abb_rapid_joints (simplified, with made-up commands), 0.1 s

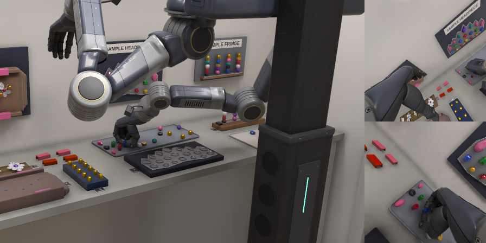R joints -29 34 -44 68 -10 -69 57, 436 189 822, 5 2 -100, 95 30 5, 3, tips 18 33 106, 18 58 108, 6 43 73, -10 40 65, -22 39 59. L joints 91 69 -43 116 79 -104 10, 355 402 1149, 0 0 -100, -100 0 0, 96, tips 15 12 123, 21 -106 124, 4 -106 125, -13 -107 122, -28 -104 102. Torso joints 625. Base. Camera -941 947 1434, 77 -55 -31, -57 -82 6
T_ROB_R: MoveAbsJ [-29.1,33.6,-43.9,68.0,-10.1,-69.1,57.4], v10, fine, tool0;
T_ROB_R: g_MoveTo 2.6;
T_ROB_R: Set_thumb [17.5,32.7,106.3];
T_ROB_R: Set_index [18.4,57.5,107.7];
T_ROB_R: Set_middle [6.1,43.2,73.3];
T_ROB_R: Set_ring [-10.2,40.0,65.5];
T_ROB_R: Set_little [-21.6,39.1,59.3];
T_ROB_L: MoveAbsJ [91.2,69.4,-42.9,116.2,79.3,-104.3,10.1], v10, fine, tool0;
T_ROB_L: g_MoveTo 96.0;
T_ROB_L: Set_thumb [15.0,12.0,123.1];
T_ROB_L: Set_index [21.1,-105.6,124.2];
T_ROB_L: Set_middle [4.0,-106.2,125.3];
T_ROB_L: Set_ring [-12.6,-106.9,121.5];
T_ROB_L: Set_little [-28.2,-104.4,102.2];
Set_torso [625.0];
Set_base [0.0,0.0,0.0];

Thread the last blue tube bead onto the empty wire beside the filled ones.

T_ROB_R: MoveAbsJ [-28.6,33.7,-43.7,70.0,-9.7,-70.7,56.3], v80, fine, tool0;
T_ROB_R: g_MoveTo 0.0;
T_ROB_R: Set_thumb [18.5,36.7,104.3];
T_ROB_R: Set_index [19.4,53.5,105.7];
T_ROB_R: Set_middle [6.1,43.1,70.8];
T_ROB_R: Set_ring [-10.2,40.0,62.9];
T_ROB_R: Set_little [-20.7,39.1,56.7];
